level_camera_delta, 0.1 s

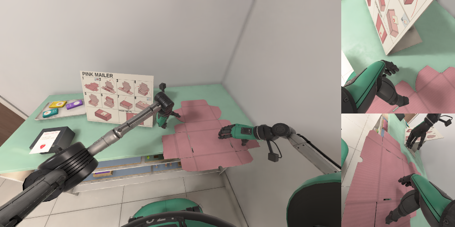R 330 535 307, 7 97 23, -93 -3 38, 96, tips 15 -12 123, 21 106 124, 4 106 125, -13 107 122, -28 104 102. L 11 491 415, 60 74 31, 79 -60 -10, 80, tips 15 1 124, 21 -94 125, 4 -94 125, -12 -95 122, -27 -92 108. Base. Head -8 42. Camera 573, 1 73 68, 100 -1 0

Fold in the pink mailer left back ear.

R489501494504486499500t500500500i500500500m500499500r500500500 L499497512499481492499t500500499i500499500m500500500r500500500l499497498 B500500500
